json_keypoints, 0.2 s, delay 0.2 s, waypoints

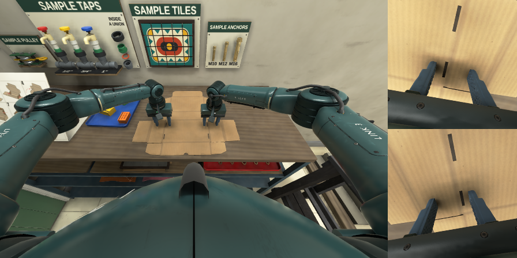R 565 -88 816, 9 0 -100, -3 100 0, 55. L 563 160 815, 2 0 -100, -2 100 0, 54. Base. Head 0 50. Camera 105 0 1314, 64 0 -76, 0 -100 0
{"right": {"points": [554.1, -87.9, 935.4, 566.6, -124.8, 815.9, 564.4, -50.3, 815.9]}, "left": {"points": [560.7, 159.9, 935.2, 562.5, 197.1, 815.2, 563.8, 122.6, 815.2]}, "base": [0.0, 0.0, 0.000], "head": [0.000, 0.871]}

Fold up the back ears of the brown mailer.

{"right": {"points": [524.3, -98.1, 929.5, 534.8, -134.9, 809.8, 532.2, -60.1, 810.0]}, "left": {"points": [534.6, 150.4, 929.2, 534.6, 187.1, 809.0, 535.7, 112.6, 809.4]}, "base": [-0.6, 0.3, 0.000]}
